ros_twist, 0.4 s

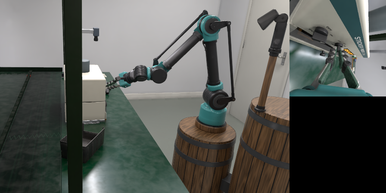R 717 411 188, 82 28 -49, 56 -31 77, 8. Camera -478 1364 680, 64 -69 -34, -71 -69 8

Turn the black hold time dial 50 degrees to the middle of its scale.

twist: {linear: {x: 0.004, y: -0.003, z: 0.002}, angular: {x: 0.16, y: 0.29, z: 0.00}}
gripper: {position: 0.000}
